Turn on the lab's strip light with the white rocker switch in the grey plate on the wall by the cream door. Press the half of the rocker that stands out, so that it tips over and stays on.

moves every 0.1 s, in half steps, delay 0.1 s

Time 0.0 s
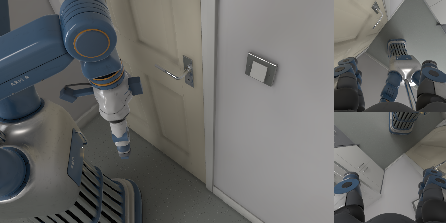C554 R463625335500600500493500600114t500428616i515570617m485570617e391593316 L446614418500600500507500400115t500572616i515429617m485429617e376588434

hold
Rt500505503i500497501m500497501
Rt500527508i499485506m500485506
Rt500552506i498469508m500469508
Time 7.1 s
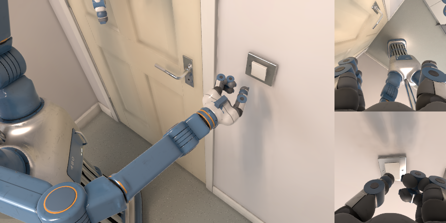C554 R523671376577500564437483576007t500498615i515527595m485527596e426652292 L445614418500600500507500400115t500572616i515429617m485429617e376588434

R438500440
R449498452
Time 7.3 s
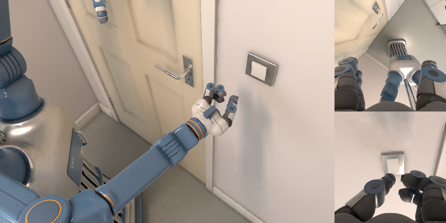C554 R518672371577501564437483576006t500499614i515527595m485527596e420649284 L446614418500600500507500400115t500572616i515429617m485429617e376588434

R465498467t500501500
R483498486
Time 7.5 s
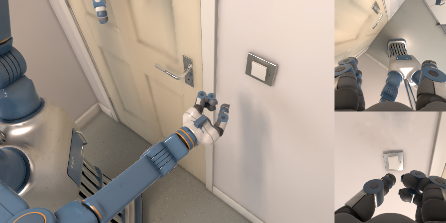C554 R513671366577500564437483576006t500499614i515527595m485527596e417647281 L445614418500600500507500400115t500572616i515429617m485429617e376588434

hold
hold
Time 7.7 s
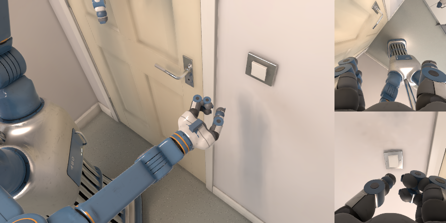C554 R512671365577500564437483576005t500499614i515527595m485527596e417647280 L446614418500600500507500400115t500572616i515429617m485429617e376588434

R499500499
hold
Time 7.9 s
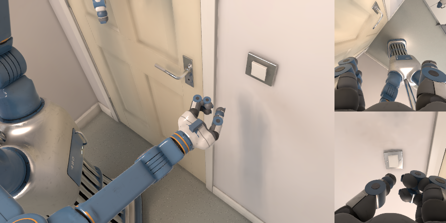C554 R512671365577500564437483576005t500500614i515527595m485527596e417647280 L446614418500600500507500400115t500572616i515429617m485429617e376588434

hold
Rt500499500
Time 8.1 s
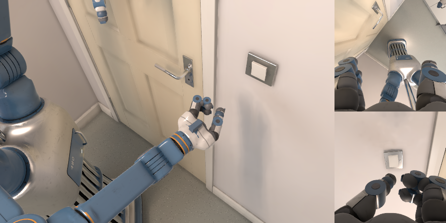C554 R512672365577500564437483576005t500500614i515527595m485527596e417647280 L446614418500600500507500400115t500572616i515429617m485429617e376588434

hold
hold
hold
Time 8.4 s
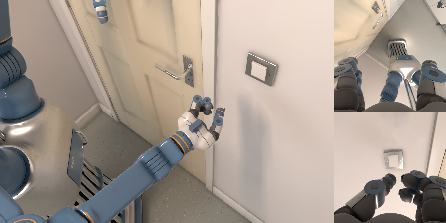C554 R512672365577500564437483576005t500499614i515527595m485527596e417647280 L446614418500600500507500400115t500572616i515429617m485429617e376588434

hold
hold
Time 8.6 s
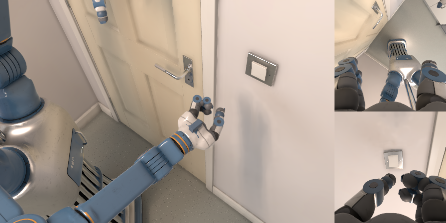C554 R512672365577500564437483576006t500499614i515527595m485527596e417647280 L446614418500600500507500400115t500572616i515429617m485429617e376588434

hold
hold
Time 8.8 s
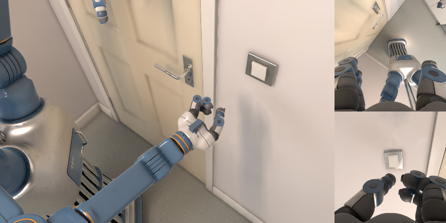C554 R512672365577500564437483576006t500499614i515527595m485527596e417647280 L446614418500600500507500400115t500572616i515429617m485429617e376588434

hold
hold
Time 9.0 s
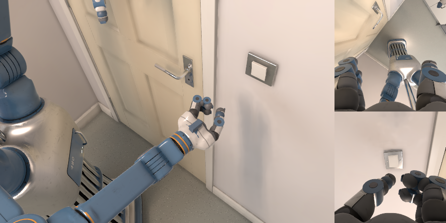C554 R512672365577500564437483576006t500499614i515527595m485527596e417647280 L446614418500600500507500400115t500572616i515429617m485429617e376588434

hold
hold
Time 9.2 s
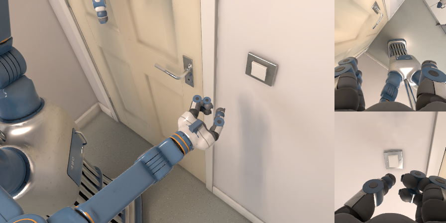C554 R512672365577500564437483576006t500499614i515527595m485527596e417647280 L446614418500600500507500400115t500572616i515429617m485429617e376588434

done
